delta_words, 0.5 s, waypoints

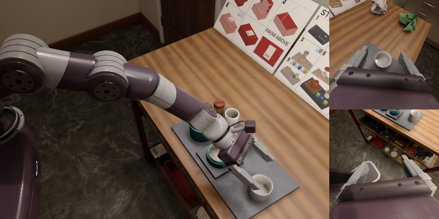R -167 610 51, 28 69 67, 95 -11 -28, 94. L 204 707 372, 69 57 -44, -54 1 -84, 87. Camera 832, -6 76 65, 100 8 0

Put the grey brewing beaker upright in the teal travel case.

R left 1 tipaway 0 L right 4 down 2 near 2 tipaway 0
